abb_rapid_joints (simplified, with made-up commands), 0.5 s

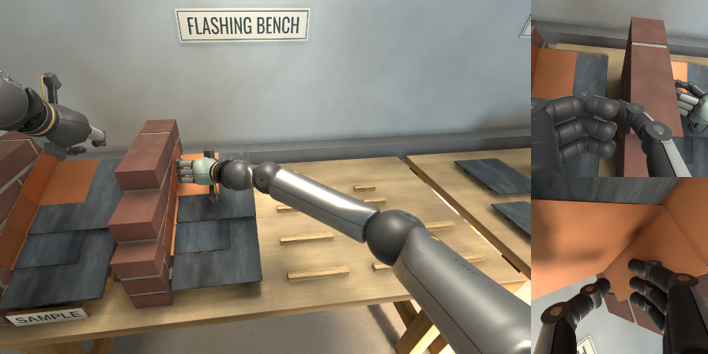R joints 68 15 -70 69 -17 -16 -7, 816 103 240, 73 62 -30, -57 79 24, 22, tips 0 -20 145, 23 19 147, 0 19 147, -23 19 146. L joints 134 49 -118 104 -58 -8 -129, 699 270 403, 74 -6 -67, -6 -100 2, 0, tips 0 0 145, 23 -11 108, 0 -11 108, -23 -11 108. Torso joints 703. Base. Head -10 35. Camera 143 -13 666, 80 -15 -58, -18 -98 0
T_ROB_R: MoveAbsJ [67.8,15.1,-69.6,68.5,-17.0,-16.3,-7.3], v10, fine, tool0;
T_ROB_R: g_MoveTo 22.1;
T_ROB_R: Set_thumb [0.0,-20.4,145.1];
T_ROB_R: Set_index [23.0,18.9,146.8];
T_ROB_R: Set_middle [0.0,19.5,146.6];
T_ROB_R: Set_ring [-23.0,19.2,146.4];
T_ROB_L: MoveAbsJ [133.7,49.2,-117.5,103.7,-57.8,-8.0,-129.2], v10, fine, tool0;
T_ROB_L: g_MoveTo 0.0;
T_ROB_L: Set_thumb [0.0,0.3,145.4];
T_ROB_L: Set_index [23.0,-11.0,108.4];
T_ROB_L: Set_middle [0.0,-11.0,108.5];
T_ROB_L: Set_ring [-23.0,-11.0,108.4];
Set_torso [703.5];
Set_base [0.0,0.0,0.0];
Set_head [-10.2,35.5];

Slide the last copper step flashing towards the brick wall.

T_ROB_R: MoveAbsJ [67.6,32.4,-65.1,88.9,-24.7,-18.4,-0.2], v300, fine, tool0;
T_ROB_R: g_MoveTo 49.4;
T_ROB_R: Set_thumb [0.0,-33.9,145.2];
T_ROB_R: Set_index [23.0,33.1,146.8];
T_ROB_R: Set_middle [0.0,32.5,146.6];
T_ROB_R: Set_ring [-23.0,32.2,146.4];
T_ROB_L: g_MoveTo 0.5;
T_ROB_L: Set_thumb [0.0,0.3,145.2];
T_ROB_L: Set_index [23.0,-11.0,108.9];
T_ROB_L: Set_ring [-23.0,-11.0,108.9];
Set_base [0.1,0.0,0.0];
